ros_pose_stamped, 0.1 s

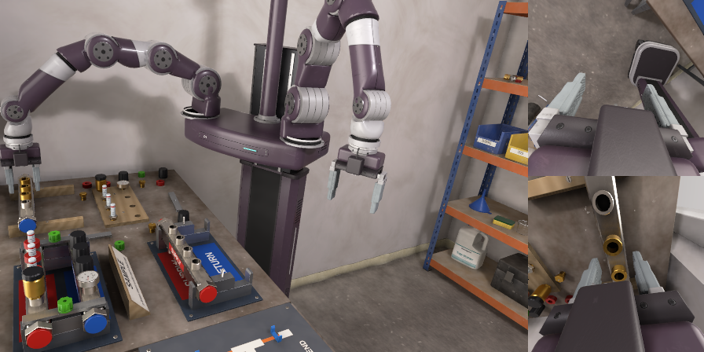R 521 -440 89, 0 0 -100, 87 -50 0, 53. L 242 416 227, 0 0 -100, 0 -100 0, 94. Base. Camera 1102 644 600, -82 -45 -36, -51 85 10
right_pose: {position: {x: 0.5212, y: -0.4398, z: 0.0891}, orientation: {x: 0.865, y: 0.502, z: 0.003, w: 0.000}}
right_gripper: {position: 0.0527}
left_pose: {position: {x: 0.2416, y: 0.4162, z: 0.2266}, orientation: {x: 1.000, y: 0.000, z: 0.000, w: 0.001}}
left_gripper: {position: 0.0940}
base: {forward: 0.0000, left: 0.0000, turn_left: 0.000}

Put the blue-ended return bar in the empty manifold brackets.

right_pose: {position: {x: 0.5200, y: -0.4394, z: 0.0630}, orientation: {x: 0.865, y: 0.502, z: 0.003, w: 0.001}}
left_pose: {position: {x: 0.2417, y: 0.4158, z: 0.2267}, orientation: {x: 1.000, y: 0.000, z: 0.000, w: 0.001}}
base: {forward: -0.0002, left: 0.0000, turn_left: 0.000}
